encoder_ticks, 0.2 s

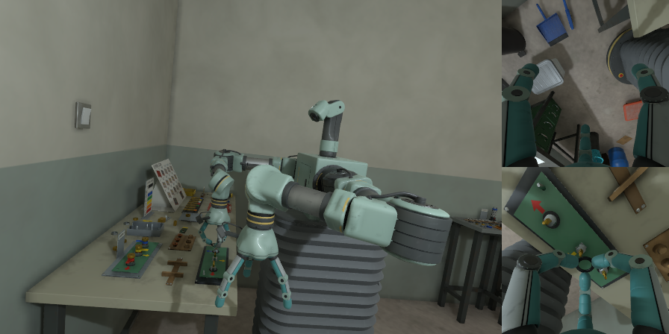R joints 91 14 -102 111 -122 95 -39, 401 0 71, 0 -1 -100, 30 -96 1, 23, tips 0 -20 133, 17 10 132, -17 9 132. L joints 74 90 -69 131 -125 114 -82, 301 423 150, 0 0 -100, 7 -100 0, 142, tips 0 82 147, 71 -41 147, -71 -41 147. Torso joints 342. Base. Camera 379 1004 488, -8 -99 -11, -99 7 11
3079,2205,891,3308,655,3128,1609,23,0,-20,133,17,10,132,-17,9,132,2894,3074,1259,3543,630,3350,1111,142,0,82,147,71,-41,147,-71,-41,147,342,0,0,2048

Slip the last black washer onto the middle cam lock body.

3065,2194,884,3304,650,3114,1596,8,0,-16,131,14,6,130,-13,7,130,2895,3073,1259,3544,630,3352,1112,142,0,82,147,71,-41,147,-71,-41,147,342,0,0,2048
